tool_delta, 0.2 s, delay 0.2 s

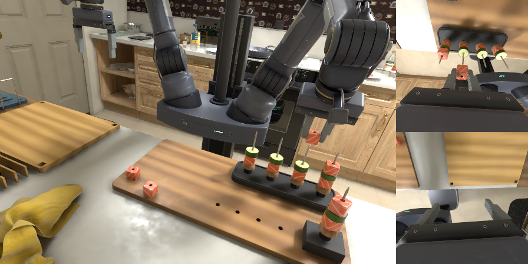R -311 159 800, 0 100 0, -94 0 34, 110. L 287 234 483, 16 91 37, -92 0 40, 26. Base. Camera 421, 4 46 88, 100 -9 0

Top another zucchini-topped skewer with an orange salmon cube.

R500500500 L509501520500500500498
